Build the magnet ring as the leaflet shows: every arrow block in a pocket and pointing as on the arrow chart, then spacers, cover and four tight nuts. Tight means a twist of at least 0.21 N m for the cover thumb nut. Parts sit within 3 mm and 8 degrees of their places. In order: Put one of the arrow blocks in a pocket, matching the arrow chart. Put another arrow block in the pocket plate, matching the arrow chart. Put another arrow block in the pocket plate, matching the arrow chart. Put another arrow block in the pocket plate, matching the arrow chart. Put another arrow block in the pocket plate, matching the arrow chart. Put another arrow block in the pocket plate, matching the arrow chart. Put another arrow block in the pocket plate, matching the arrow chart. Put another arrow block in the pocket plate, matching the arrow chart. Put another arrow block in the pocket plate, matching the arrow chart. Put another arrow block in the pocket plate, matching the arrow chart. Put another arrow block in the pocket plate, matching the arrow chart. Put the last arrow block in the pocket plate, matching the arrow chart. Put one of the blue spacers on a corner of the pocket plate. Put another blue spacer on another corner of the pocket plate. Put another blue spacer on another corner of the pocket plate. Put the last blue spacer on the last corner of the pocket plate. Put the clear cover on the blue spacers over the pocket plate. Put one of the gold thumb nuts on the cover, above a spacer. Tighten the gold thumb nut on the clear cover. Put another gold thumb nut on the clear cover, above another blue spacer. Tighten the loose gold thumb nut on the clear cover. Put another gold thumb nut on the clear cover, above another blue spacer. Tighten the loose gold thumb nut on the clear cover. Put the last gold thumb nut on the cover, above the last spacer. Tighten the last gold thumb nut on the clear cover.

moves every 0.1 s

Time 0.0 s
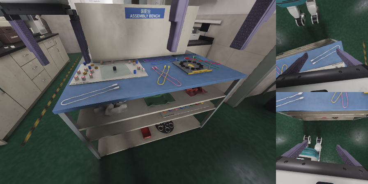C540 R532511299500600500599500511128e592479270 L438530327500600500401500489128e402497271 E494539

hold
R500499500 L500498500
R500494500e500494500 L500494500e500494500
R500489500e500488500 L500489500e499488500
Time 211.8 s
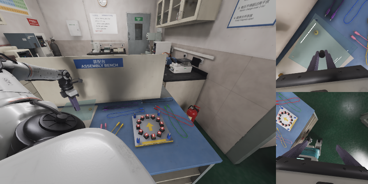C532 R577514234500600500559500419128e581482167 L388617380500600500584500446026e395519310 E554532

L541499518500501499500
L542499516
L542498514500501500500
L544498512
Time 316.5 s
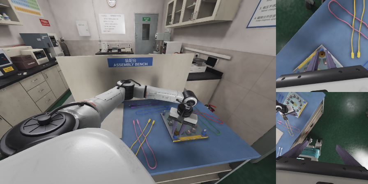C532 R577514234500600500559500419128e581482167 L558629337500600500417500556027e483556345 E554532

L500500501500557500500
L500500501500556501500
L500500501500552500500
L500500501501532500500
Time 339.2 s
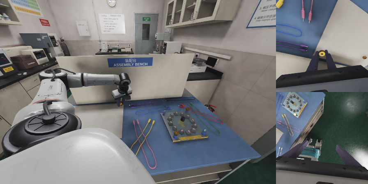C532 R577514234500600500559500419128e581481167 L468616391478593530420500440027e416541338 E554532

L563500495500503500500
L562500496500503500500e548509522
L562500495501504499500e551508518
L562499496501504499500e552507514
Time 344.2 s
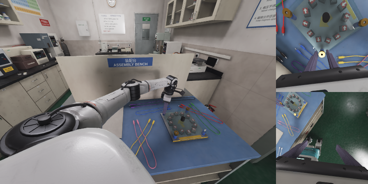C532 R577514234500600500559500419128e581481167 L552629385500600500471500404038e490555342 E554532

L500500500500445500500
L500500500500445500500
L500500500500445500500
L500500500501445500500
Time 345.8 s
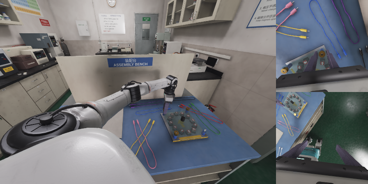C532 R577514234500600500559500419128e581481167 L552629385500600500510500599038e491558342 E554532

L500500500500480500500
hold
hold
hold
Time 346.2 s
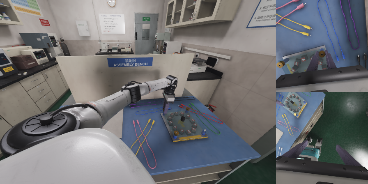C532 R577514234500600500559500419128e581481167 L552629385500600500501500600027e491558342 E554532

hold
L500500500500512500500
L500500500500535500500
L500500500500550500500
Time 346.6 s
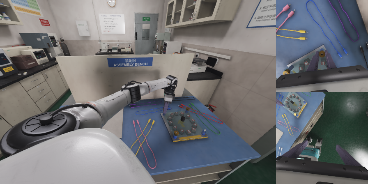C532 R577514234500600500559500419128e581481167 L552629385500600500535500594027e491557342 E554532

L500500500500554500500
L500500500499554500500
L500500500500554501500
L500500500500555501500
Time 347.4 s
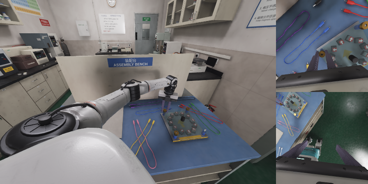C532 R577514234500600500559500419128e581481167 L552629385500600500590500457027e490556342 E554532

L500500500500555501500
L500500500500555500500
L500500500500555500500
L500500500500554500500
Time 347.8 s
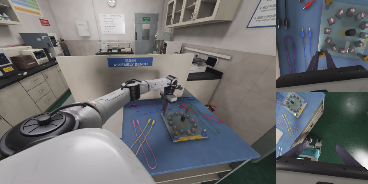C532 R577514234500600500559500419128e581481167 L552629385500600500528500404027e490555342 E554532

L500500500499554500500
L500500500500555501500
L500500500500555501500
L500500499499554500500
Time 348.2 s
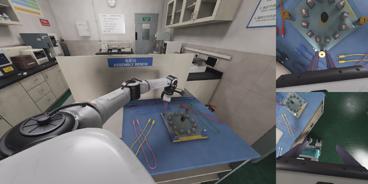C532 R577514234500600500559500419128e581481167 L552629385499600501448500415027e491555343 E554532

L500500499499554500500
L500500499500555500500
L500500499500555500500
L500500499499555501500
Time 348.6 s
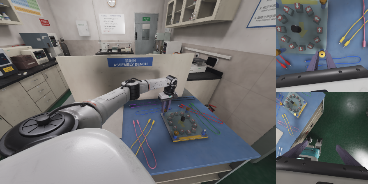C532 R577514234500600500559500419128e581481167 L552629385500600500402500481027e490554343 E554532

L500500499499555501500
L500500499500554501500
L500500499500554501500
L500500499500542501500
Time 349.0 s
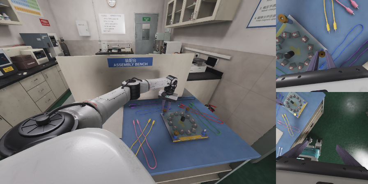C532 R577514234500600500559500419128e581481167 L552629385500600500418500558027e491554343 E554532

L500500499500520500500
L500500499500505500500
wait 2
L500500499500500500514
L500500499500500500511
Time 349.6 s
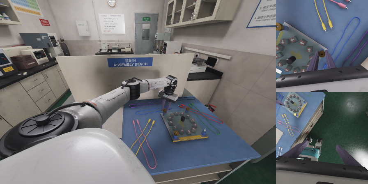C532 R577514234500600500559500419128e581481167 L552629385500600500425500566027e490554343 E554532

hold
hold
hold
hold
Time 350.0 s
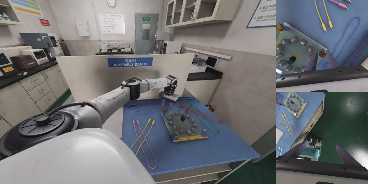C532 R577514234500600500559500419128e581481167 L552629385500600500425500566038e490554343 E554532

L499500501500487500500
L499500501500465500500
L500500500500450500500
L500500500500446500500
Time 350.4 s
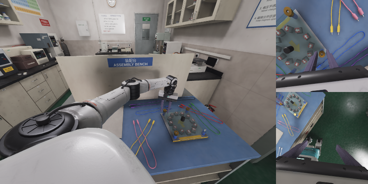C532 R577514234500600500559500419128e581481167 L552629385500600500404500526038e490554343 E554532

L500500500500446500500
L500500500500446500500
L500500500500445500500e501505499
L500500500500445500500
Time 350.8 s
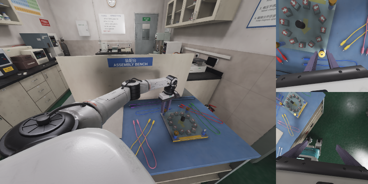C532 R577514234500600500559500419128e581481167 L552629385499600500416499446038e491555342 E554532

L501500500501446500500
L500500500501446500500
L500500499500446500500
L500500500500445500500
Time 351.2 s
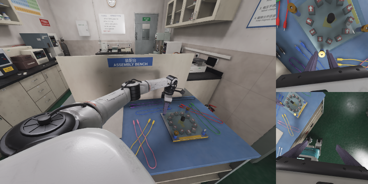C532 R577514234500600500559500419128e581481167 L552629385499600500483500402038e491555342 E554532

L500500500500445500500
L500500500501446500500
L500500500501446500500
L500500500501445499500
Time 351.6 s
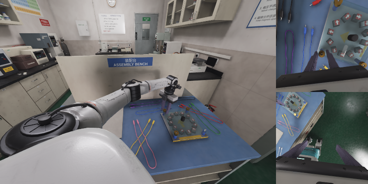C532 R577514234500600500559500419128e581481167 L552629385499600500561501421038e491556342 E554532

L500500500500445499500
L500499500500446500500
L500499500500446500500
L500500500500445500500
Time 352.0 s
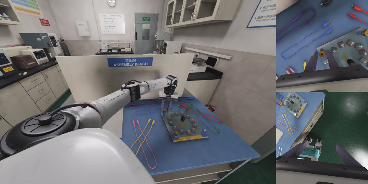C532 R577514234500600500559500419128e581481167 L552629385500600500598500482038e490556342 E554532

L499500500500445500500
L500500500501446500500
L500500500500446500500
L500500500500445500500
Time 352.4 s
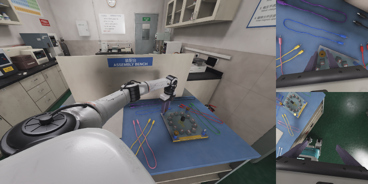C532 R577514234500600500559500419128e581481167 L552629385500600500572500569038e490557342 E554532

L500500500500445500500
L500500499500446500500
L500500500500458500463
L500500500500480500500
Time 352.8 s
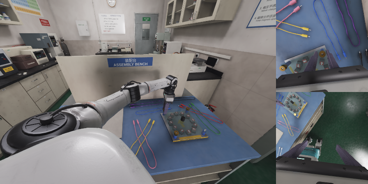C532 R577514234500600500559500419128e581481167 L552629385500600500510500599038e490558342 E554532

hold
hold
hold
hold
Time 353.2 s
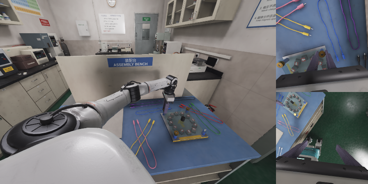C532 R577514234500600500559500419128e581481167 L552629385500600501500499600027e490558342 E554532

L500500499500513500500
L500500499500535501500
L500500499499550501500
L500500499499555500500
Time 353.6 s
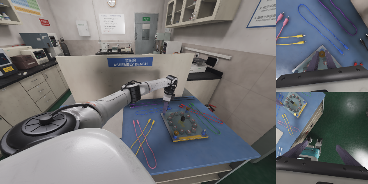C532 R577514234500600500559500419128e581481167 L552629385499600500553500585027e491557342 E554532

L500500499499555500500
L500500499499555500500
L500500498500555500500
L500500498500555500500
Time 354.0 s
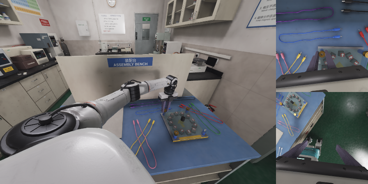C532 R577514234500600500559500419128e581481167 L552629385500600501598500518027e490556342 E554532

L500500498499555501500
L499500498499555501500
L499500498499555500500
L499500499499555500500
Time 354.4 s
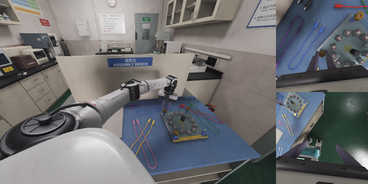C532 R577514234500600500559500419128e581481167 L552629385500600500579500439027e490556343 E554532

L500500499500555501500
L500500499500555501500
L500500499499554501500
L500500499499554501500
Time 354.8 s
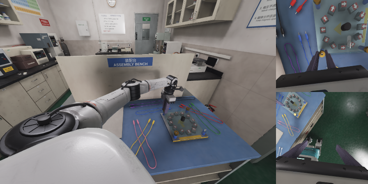C532 R577514234500600500559500419128e581481167 L552629385499600500508500400027e491555342 E554532

L500500499500555500500
L500500499500555500500
L500500499499555500500
L500500499499555500500
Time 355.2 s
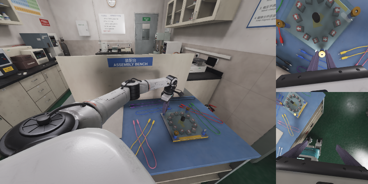C532 R577514234500600500559500419128e581481167 L552629385500600500431500427027e490554343 E554532

L500500499500554501500
L500500499500554501500
L500500498499555501500
L499500498499555501500
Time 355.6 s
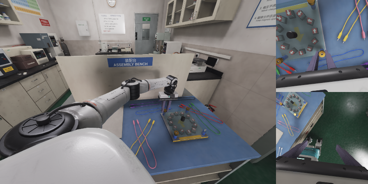C532 R577514234500600500559500419128e581481167 L552629385500600501400500502027e490554343 E554532

L499500498499555501500
L499500498499555501500
L499500499499542501500
L499500499500520501500
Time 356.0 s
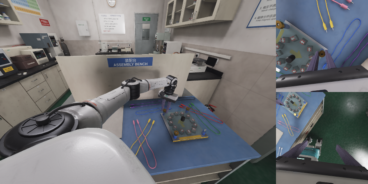C532 R577514234500600500559500419128e581481167 L552629385500600500424500565027e490554343 E554532

hold
hold
L499500499500499500514
L499500499500499500511
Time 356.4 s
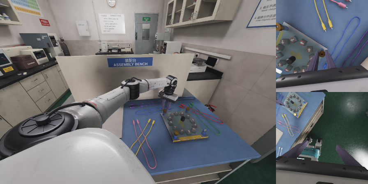C532 R577514234500600500559500419128e581481167 L552629385500600501425500566027e490554343 E554532

hold
hold
L500500500500496501500
L500500500500477500500
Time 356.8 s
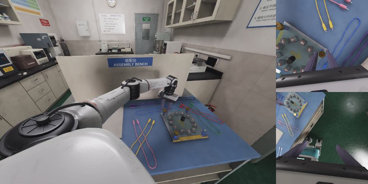C532 R577514234500600500559500419128e581481167 L552629385499600500420499561038e490554343 E554532

L500500500500456500500
L499500500500447500500
L500500500500446500500
L500500500500445500500
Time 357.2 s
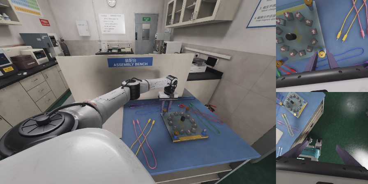C532 R577514234500600500559500419128e581481167 L552629385499600500400499496038e490554343 E554532

L501500500500445500500
L501500500501446499500
L500500500501446499500
L499500500500445500500e501504499
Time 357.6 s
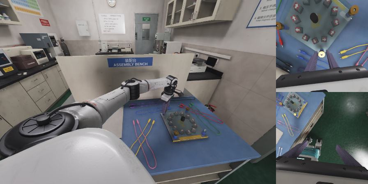C532 R577514234500600500559500419128e581481167 L552629385500600500444500417038e490554343 E554532

L500499500500445500500
L501500500500446500500
L500500500500446500500
L500500500501445500500
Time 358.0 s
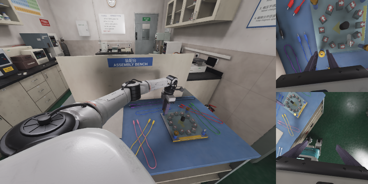C532 R577514234500600500559500419128e581481167 L552629385499600500524500403038e491555342 E554532

L500500500501445500500
L500500500500446500500
L500500500500446500500
L500500500501445500500
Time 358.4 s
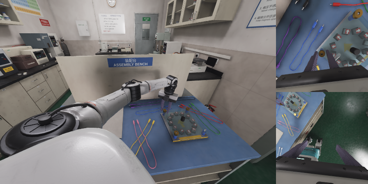C532 R577514234500600500559500419128e581481167 L552629385499600500588501453038e491556342 E554532

L500500500501445500500
L500500500501446499500
L500500500500446500500
L500500501500445500500
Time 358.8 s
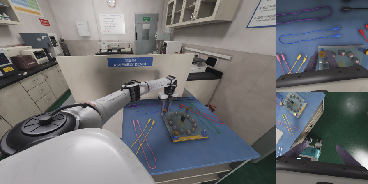C532 R577514234500600500559500419128e581481167 L552629385499600500597501524038e491557342 E554532

L501499500500445500500
L499500500500446500500
L499500500500446500500
L500500500501445500500
